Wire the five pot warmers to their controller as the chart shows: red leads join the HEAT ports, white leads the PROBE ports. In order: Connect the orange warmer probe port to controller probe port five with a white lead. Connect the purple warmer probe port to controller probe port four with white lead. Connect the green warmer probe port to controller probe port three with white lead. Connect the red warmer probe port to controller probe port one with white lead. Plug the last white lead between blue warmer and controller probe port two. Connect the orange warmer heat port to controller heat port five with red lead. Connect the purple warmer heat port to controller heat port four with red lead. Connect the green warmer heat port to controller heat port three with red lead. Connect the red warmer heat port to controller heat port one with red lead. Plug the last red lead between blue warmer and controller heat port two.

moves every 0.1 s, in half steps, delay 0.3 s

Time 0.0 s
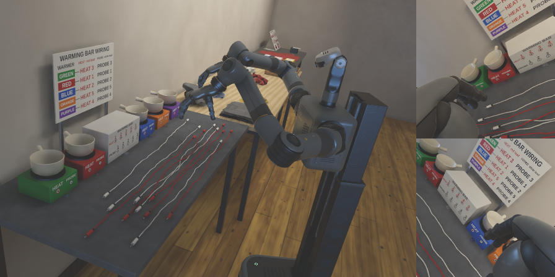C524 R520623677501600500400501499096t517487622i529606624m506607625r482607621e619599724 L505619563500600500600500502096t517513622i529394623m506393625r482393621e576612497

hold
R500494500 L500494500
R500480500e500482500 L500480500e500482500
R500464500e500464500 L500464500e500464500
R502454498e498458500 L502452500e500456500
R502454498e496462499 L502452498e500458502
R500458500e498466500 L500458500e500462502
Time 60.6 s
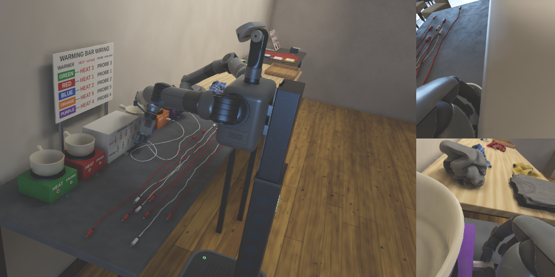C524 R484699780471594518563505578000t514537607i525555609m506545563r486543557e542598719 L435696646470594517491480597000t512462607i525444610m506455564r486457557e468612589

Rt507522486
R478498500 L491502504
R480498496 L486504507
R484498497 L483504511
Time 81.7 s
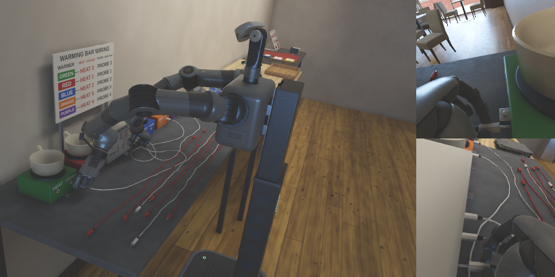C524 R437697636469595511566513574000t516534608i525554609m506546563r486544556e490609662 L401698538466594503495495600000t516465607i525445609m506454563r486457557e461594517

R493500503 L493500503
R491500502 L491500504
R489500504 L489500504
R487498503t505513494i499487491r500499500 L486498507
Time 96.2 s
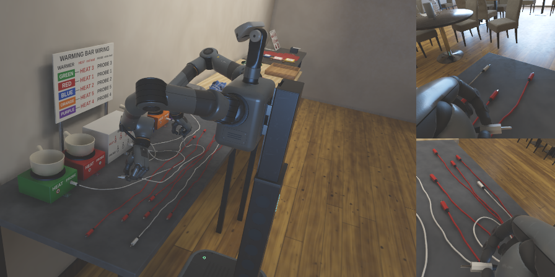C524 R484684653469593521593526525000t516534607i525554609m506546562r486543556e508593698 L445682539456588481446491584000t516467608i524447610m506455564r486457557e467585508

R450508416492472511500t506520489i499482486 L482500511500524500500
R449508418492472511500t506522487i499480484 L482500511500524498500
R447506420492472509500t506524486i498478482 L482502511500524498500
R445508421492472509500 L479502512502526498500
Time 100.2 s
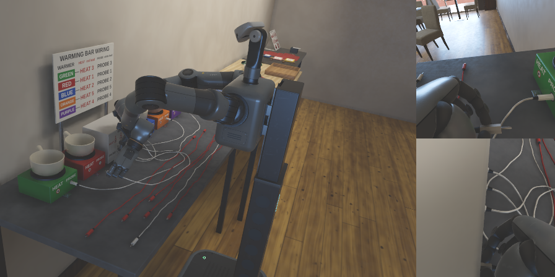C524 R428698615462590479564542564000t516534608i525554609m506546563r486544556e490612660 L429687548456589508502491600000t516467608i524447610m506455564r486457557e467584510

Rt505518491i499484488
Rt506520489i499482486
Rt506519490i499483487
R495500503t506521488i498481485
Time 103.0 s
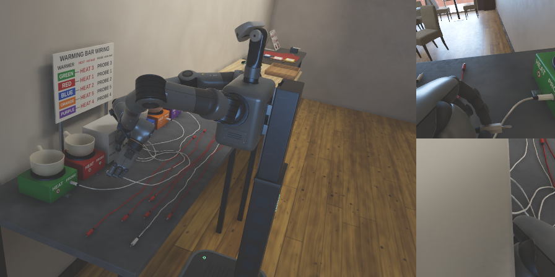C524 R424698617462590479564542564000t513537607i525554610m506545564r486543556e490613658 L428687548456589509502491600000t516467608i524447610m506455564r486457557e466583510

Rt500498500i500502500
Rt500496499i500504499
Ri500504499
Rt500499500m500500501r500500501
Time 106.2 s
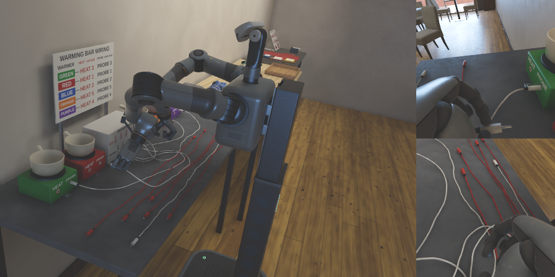C524 R471678636461591513588533534009t517528607i525564609m506544575r487541566e501592688 L430684559456589509502491600000t516467608i524447610m506455564r486457557e462584518

R578510559510534490500 L504518531
R578512559510532492500 L502518529
R578512557508532491500 L503518527
R578512557508534489500 L501518527
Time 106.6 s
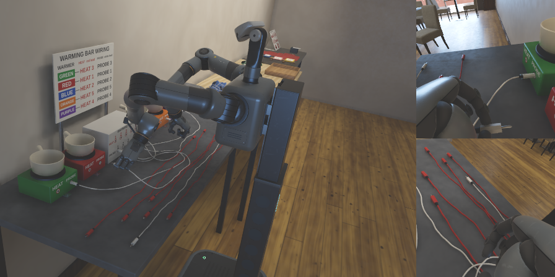C524 R489679649473592528596525513009t517528607i525564609m506544575r487541566e509592698 L431688567456589508502492600000t516467608i524447610m506455564r486457557e459587525

R578510557508534489500 L497516524
R578512559508532489500 L494516521
R576512558510532492500 L492516519
R576514556510532492500e563494531 L491514514
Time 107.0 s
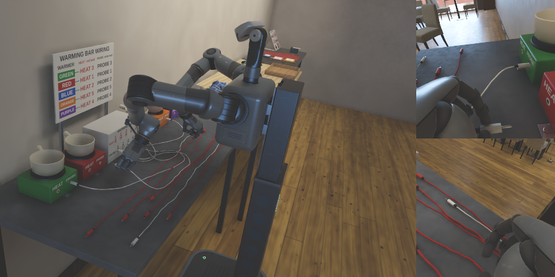C524 R509682663489591540598518487009t517528607i525564609m506544575r487541566e520593709 L431692573456589508502492600000t516467608i524447610m506455564r486457557e456591531

R574520556508532491500 L489512512
R571524553508532491500 L490512510
R564526548508528491500 L490510508
R553526541506524493500 L489508506
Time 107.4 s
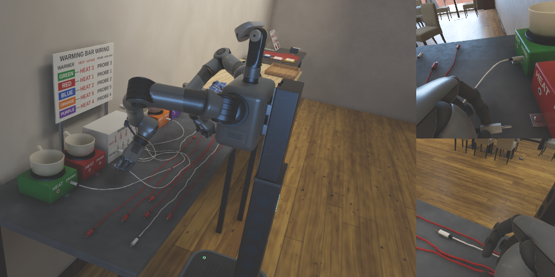C524 R524685675503589546593514467009t517528607i525564609m506544575r487541566e536592717 L429695576456589509502492600000t516467608i524447610m506455564r486457557e455594535

R544524534505516495500 L489506504
R537522528 L489506504
R527516520500502500500 L491506502
R520512514 L493504503
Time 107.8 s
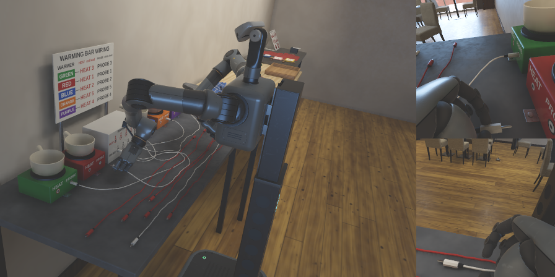C524 R537690684516586549587511452009t517528607i525564609m506544575r487541566e547593720 L426697577456589508502492600000t516467608i524447610m506455564r486457557e455596537

R511506506
hold
hold
hold
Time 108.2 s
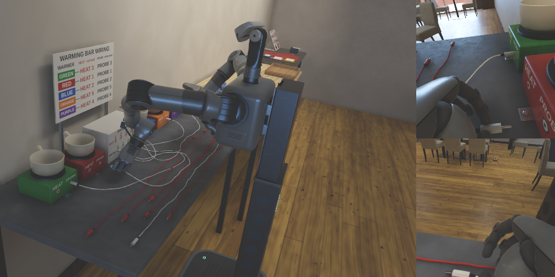C524 R541693687517586549586511451009t517528607i525564609m506544575r487541566e551593721 L425698578456589509502492600000t516467608i524447610m506455564r486457557e454597538

hold
L487498503500502498500
L474498509499502494500
L467498512497502493500
L467500510497502495500
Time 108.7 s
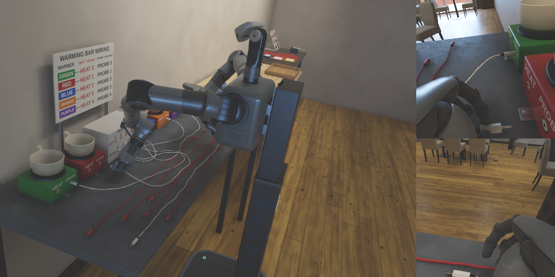C524 R541693687516586549586511451009t517528607i525564609m506544575r487541566e551593721 L425698578456589509502491600000t516467608i524447610m506455564r486457557e454597538

L472500508498502498500
L480498506
L491498504
hold
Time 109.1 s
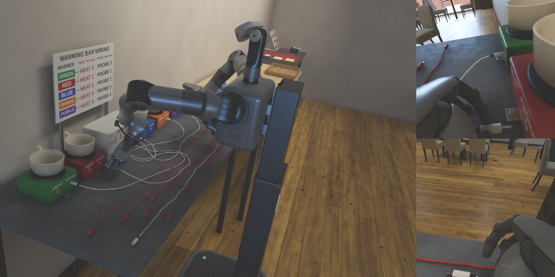C524 R541693687516586549586511451009t517528607i525564609m506544575r487541566e551593721 L418698580460591508504493600000t516467608i524447610m506455564r486457557e454598540

hold
hold
L498500500500500498500
hold
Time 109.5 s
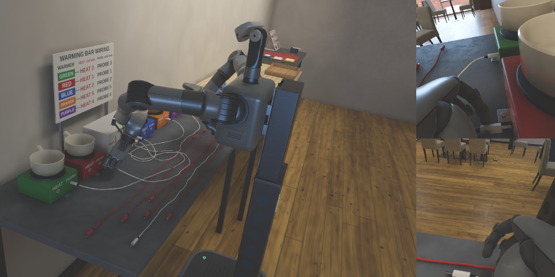C524 R541693687516586549586511451009t517528607i525564609m506544575r487541566e551593721 L416698581460591508504493600000t516467608i524447610m506455564r486457557e454598540

L496500501
L493500503
L491500504
L489500504
L486500507
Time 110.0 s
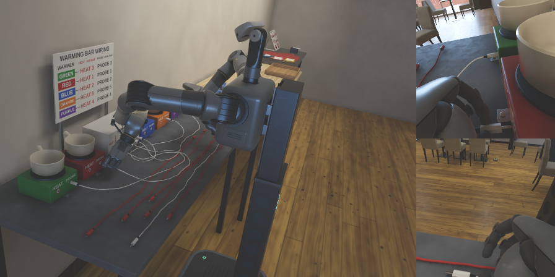C524 R541693687516586549586511451009t517528607i525564609m506544575r487541566e551593721 L415698581461592508504493600000t516467608i524447610m506455564r486457557e454598540

L484500509t504485493i499515490
L486498507t504483491i499517488
Lt505480490i499519486
Lt505479488i498521484
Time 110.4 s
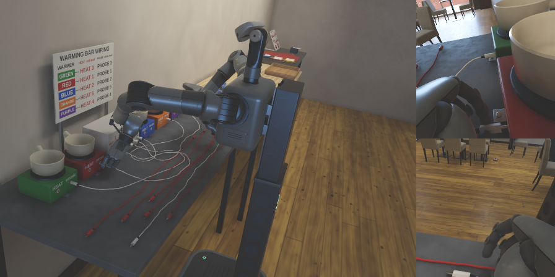C524 R541693687516586549586511451009t517528607i525564609m506544575r487541566e551593721 L413698582461592508504493600000t516466608i525446610m506455564r486457557e454599542

Lt506477487i498522482
Lt506476485i498523480
L490498508
L485498511
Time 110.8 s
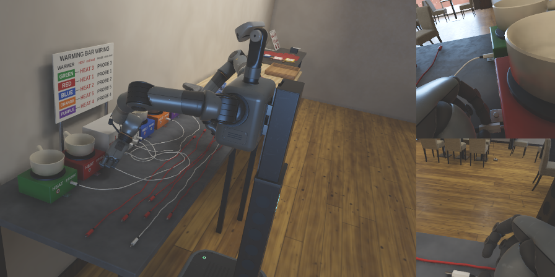C524 R541693687516586549586511451009t517528607i525564609m506544575r487541566e551593721 L413698582461592508503493600000t515466608i525446610m506455564r486457557e454599542

L481498512
L479498512
R497502504 L481498512t509478487
R497502504 L483498513
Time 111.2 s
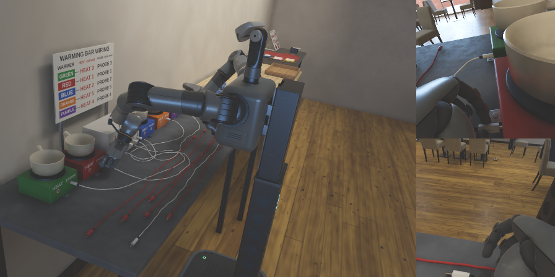C524 R542693687516586549586511451009t517528607i525564609m506544575r487541566e551593721 L412698582461592508503493600000t513464607i525446610m506455564r486457557e454600542

L485498513
hold
hold
L489498512
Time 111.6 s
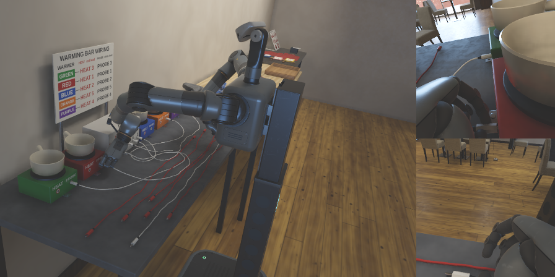C524 R542693687516586549586512451009t517528607i525564609m506544575r487541566e551593721 L411698582461592507503493600000t512463606i525446610m506455564r486457557e454600543

L492498511
L489498512
L487498514
L485496515
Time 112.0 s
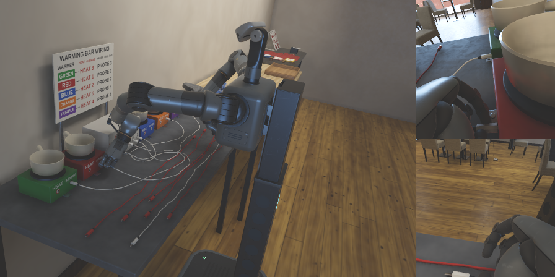C524 R542693687516586549586511451009t517528607i525564609m506544575r487541566e551593721 L411698583461592508503493600000t512463606i525446610m506455564r486457557e454600543

L483496515
L485498513
hold
hold
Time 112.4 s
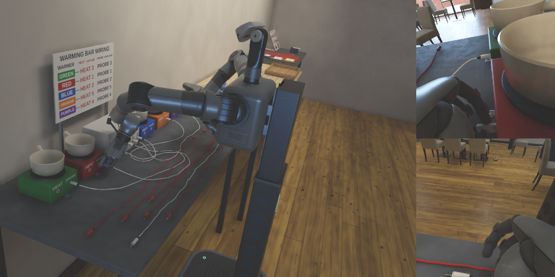C524 R542693687516586549586511451009t517528607i525564609m506544575r487541566e551593721 L411698583461592507503493600000t512463606i525446610m506455564r486457557e454600543

L493500505
L498500498t507483491i499519487
L501500496t502494497i499507496
Lt500501500i500499500
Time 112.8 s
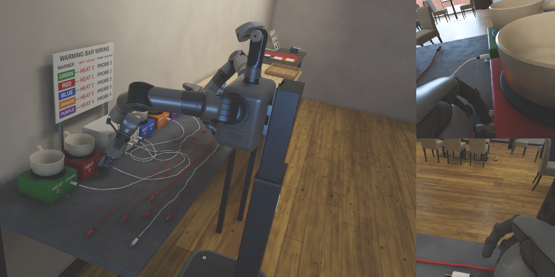C524 R542693687516586549586511451009t517528607i525564609m506544575r487541566e551593721 L411698583461592508503493600000t512463606i525446610m506455564r486457557e454600543

R498500500
L498502498t500501500i500498500
Lt500502500i500498500
Lt501504500i501494500m500500502r500501501
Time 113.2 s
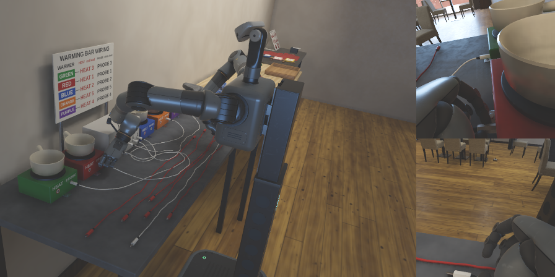C524 R541693687517586549586511451009t517528607i525564609m506544575r487541566e551593721 L411698583461592508504493600000t512465607i525444610m506455564r486457557e454599542

Lt504504500i501495499m500501505r500501505
R500498498 Lt505504501i500497499m500500506
Lt504501501m500500506r500501505
L502498500i500501500m500500506r500501505
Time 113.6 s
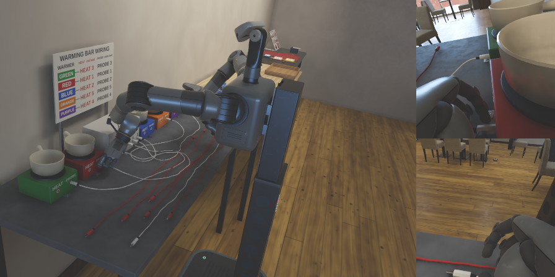C524 R541693687517586549586511451009t517528607i525564609m506544575r487541566e551593721 L411698582461592508504493600005t513469607i525439610m506456566r487458558e454599542

R502500500 L511498498r500501504e500494502
L524500495500498502500r500501503e501492496
L535500489501498504500t500499500m500500501e502488492
R500500500 L544500485503498505500t500503500i500496500e502488488
